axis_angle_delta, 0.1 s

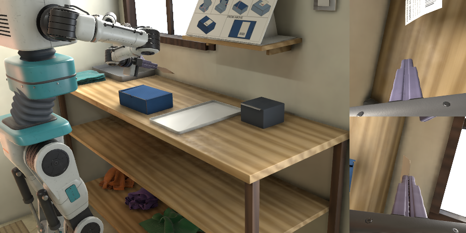R 605 71 947, 92 16 -35, 34 7 94, 0. L 645 216 943, 50 -22 -84, -85 -31 -42, 0. Base. Camera -498 -1442 1350, 59 74 -33, 77 -64 -6

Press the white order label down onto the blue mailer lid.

right position: -0.2 -0.1 0.2; rotation: 0.33 -0.94 0.06 0.2; gripper: 0.0
left position: -0.2 -0.1 0.2; rotation: 0.26 -0.97 0.02 0.2
base: -4.0 0.1 -2.7
